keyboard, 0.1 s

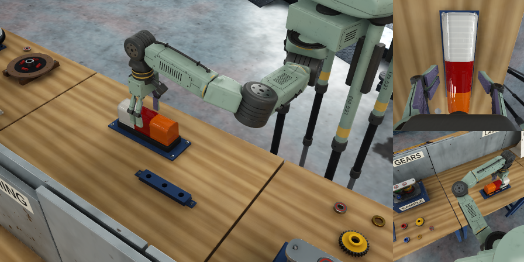R -151 811 1013, 0 100 0, 58 0 81, 84. Base. Camera 1744, 1 66 75, 100 -1 0

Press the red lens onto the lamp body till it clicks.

> r19
